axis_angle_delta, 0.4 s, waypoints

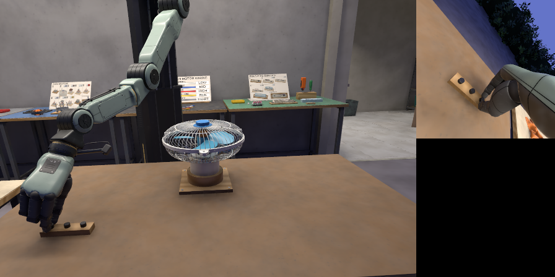R 414 -668 33, -14 -23 -96, 75 -66 4, 2, tips 19 41 149, 21 71 151, 8 52 90, -14 49 80. Base. Camera 1068 -725 390, -71 64 -29, 68 73 -4

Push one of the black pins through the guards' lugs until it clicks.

position: 0.0 0.0 0.0; rotation: -0.67 -0.73 -0.12 0.2; gripper: 0.0; thumb: 0.2 1.8 -0.6; index: 0.3 -1.7 -0.7; middle: 0.0 0.0 -0.5; ring: 0.0 0.0 -0.4
base: 0.0 0.0 0.0
